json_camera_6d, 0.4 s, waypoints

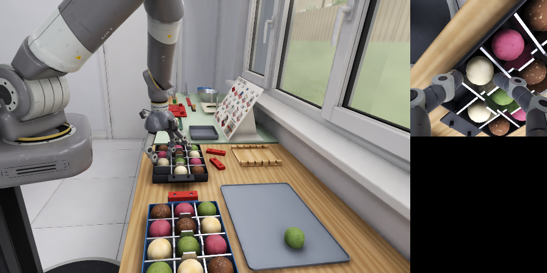R -159 69 889, -3 92 39, 64 -29 72, 42, tips 0 -34 176, 30 115 164, 0 31 179, -30 115 165. Base. Camera 462, 5 -93 -37
{"arm": {"position": [-0.159, 0.069, 0.889], "rotation": [-0.771, -0.272, 0.576, 0.636, -0.287, 0.716], "gripper": 0.042, "thumb": [0.000, -0.034, 0.176], "index": [0.030, 0.115, 0.164], "middle": [0.000, 0.031, 0.179], "ring": [-0.030, 0.115, 0.165]}, "base": [0.000, 0.000, 0.000]}

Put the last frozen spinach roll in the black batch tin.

{"arm": {"position": [-0.153, 0.052, 0.877], "rotation": [-0.774, -0.271, 0.573, 0.633, -0.289, 0.718], "gripper": 0.044, "thumb": [0.000, -0.036, 0.176], "index": [0.030, 0.124, 0.158], "middle": [0.000, 0.034, 0.178], "ring": [-0.030, 0.124, 0.158]}, "base": [0.000, 0.000, 0.000]}
